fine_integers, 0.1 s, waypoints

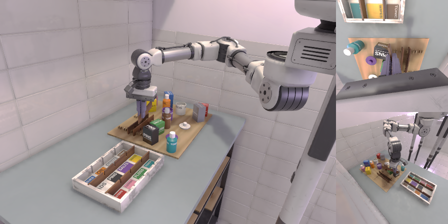R 709 85 135, 1 0 -100, 92 40 0, 4. Base. Camera 140 711 562, 52 -74 -44, -80 -60 6
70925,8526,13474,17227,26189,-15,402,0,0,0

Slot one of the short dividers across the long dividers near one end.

67936,13186,14335,13964,28145,43,21,12,-36,3
